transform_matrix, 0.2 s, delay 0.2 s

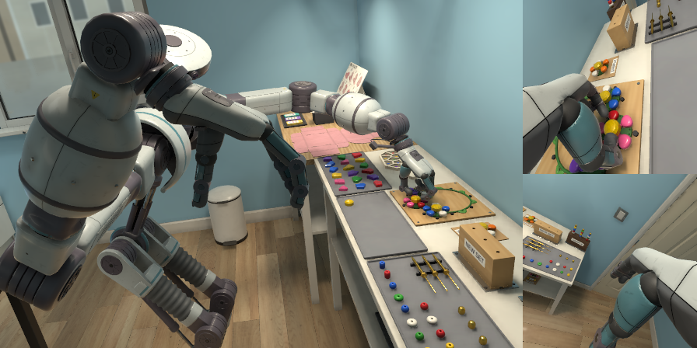R 476 -702 1300, 0 0 -100, 100 0 0, 119, tips 21 -14 152, 30 130 154, 6 130 155. L 851 84 883, -1 1 -100, -68 73 2, 19, tips 25 -31 133, 25 -86 135, 9 -54 92. Camera 610 -1231 1546, -19 91 -37, 98 15 -13
right matrix: 0.000 1.000 0.003 0.476 1.000 0.000 0.001 -0.702 0.001 0.003 -1.000 1.300; gripper: 0.119; thumb: 0.021 -0.014 0.152; index: 0.030 0.130 0.154; middle: 0.006 0.130 0.155
left matrix: -0.731 -0.682 -0.011 0.851 -0.682 0.731 0.011 0.084 0.001 0.015 -1.000 0.883; gripper: 0.019; thumb: 0.025 -0.031 0.133; index: 0.025 -0.086 0.135; middle: 0.009 -0.054 0.092

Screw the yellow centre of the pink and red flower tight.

right matrix: 0.000 1.000 0.003 0.475 1.000 0.000 0.000 -0.702 0.000 0.003 -1.000 1.300
left matrix: -0.313 -0.950 -0.008 0.850 -0.950 0.313 0.003 0.085 0.000 0.008 -1.000 0.883; middle: 0.009 -0.054 0.093
